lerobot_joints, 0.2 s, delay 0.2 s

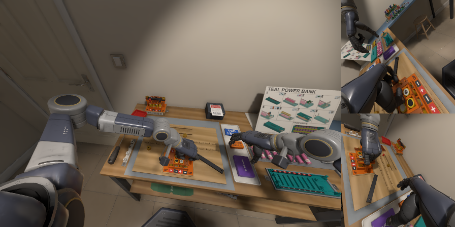R joints 90 93 -93 120 98 -49 -11, 392 -264 1007, 0 0 -100, 79 61 1, 86, tips 15 -4 124, 24 97 125, 6 97 125, -10 41 66, -22 39 59. L joints 27 88 -109 105 90 -36 -16, 370 -35 918, 6 0 -100, 1 100 0, 7, tips 18 -32 107, 19 -63 108, 6 -45 62, -10 -43 56, -22 -41 51. Torso joints 598. Base. Camera 114 10 1464, 72 9 -69, 13 -99 0
{"right_j1.pos": 90.5, "right_j2.pos": 93.3, "right_j3.pos": -92.9, "right_j4.pos": 119.8, "right_j5.pos": 98.3, "right_j6.pos": -49.0, "right_j7.pos": -11.4, "right_grip.pos": 90, "right_thumb_x.pos": 15.1, "right_thumb_y.pos": -3.8, "right_thumb_z.pos": 124.4, "right_index_x.pos": 23.8, "right_index_y.pos": 97.4, "right_index_z.pos": 125.4, "right_middle_x.pos": 6.4, "right_middle_y.pos": 97.1, "right_middle_z.pos": 125.1, "right_ring_x.pos": -10.1, "right_ring_y.pos": 40.6, "right_ring_z.pos": 65.6, "right_little_x.pos": -21.8, "right_little_y.pos": 39.2, "right_little_z.pos": 59.4, "left_j1.pos": 27.1, "left_j2.pos": 88.1, "left_j3.pos": -108.8, "left_j4.pos": 105.2, "left_j5.pos": 89.6, "left_j6.pos": -35.8, "left_j7.pos": -16.4, "left_grip.pos": 8, "left_thumb_x.pos": 17.8, "left_thumb_y.pos": -31.7, "left_thumb_z.pos": 106.6, "left_index_x.pos": 18.6, "left_index_y.pos": -63.0, "left_index_z.pos": 107.6, "left_middle_x.pos": 6.3, "left_middle_y.pos": -45.1, "left_middle_z.pos": 61.9, "left_ring_x.pos": -10.4, "left_ring_y.pos": -42.9, "left_ring_z.pos": 55.8, "left_little_x.pos": -21.8, "left_little_y.pos": -41.5, "left_little_z.pos": 50.8, "t1.pos": 597.9, "forward.pos": 0.0, "left.pos": 0.0, "turn_left.pos": 0.0}

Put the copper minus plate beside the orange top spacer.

{"right_j1.pos": 90.5, "right_j2.pos": 93.3, "right_j3.pos": -92.9, "right_j4.pos": 119.8, "right_j5.pos": 98.3, "right_j6.pos": -49.0, "right_j7.pos": -11.4, "right_grip.pos": 89, "right_thumb_x.pos": 15.2, "right_thumb_y.pos": -3.1, "right_thumb_z.pos": 124.4, "right_index_x.pos": 23.8, "right_index_y.pos": 97.5, "right_index_z.pos": 125.3, "right_middle_x.pos": 6.4, "right_middle_y.pos": 97.3, "right_middle_z.pos": 125.1, "right_ring_x.pos": -10.2, "right_ring_y.pos": 40.6, "right_ring_z.pos": 64.8, "right_little_x.pos": -21.5, "right_little_y.pos": 39.1, "right_little_z.pos": 59.4, "left_j1.pos": 27.0, "left_j2.pos": 88.8, "left_j3.pos": -107.9, "left_j4.pos": 105.3, "left_j5.pos": 90.8, "left_j6.pos": -37.0, "left_j7.pos": -16.5, "left_grip.pos": 16, "left_thumb_x.pos": 17.2, "left_thumb_y.pos": -25.8, "left_thumb_z.pos": 106.5, "left_index_x.pos": 18.1, "left_index_y.pos": -68.5, "left_index_z.pos": 107.6, "left_middle_x.pos": 6.3, "left_middle_y.pos": -43.6, "left_middle_z.pos": 68.4, "left_ring_x.pos": -10.4, "left_ring_y.pos": -41.4, "left_ring_z.pos": 59.8, "left_little_x.pos": -21.8, "left_little_y.pos": -41.0, "left_little_z.pos": 53.8, "t1.pos": 597.7, "forward.pos": -0.2, "left.pos": 0.0, "turn_left.pos": 0.0}
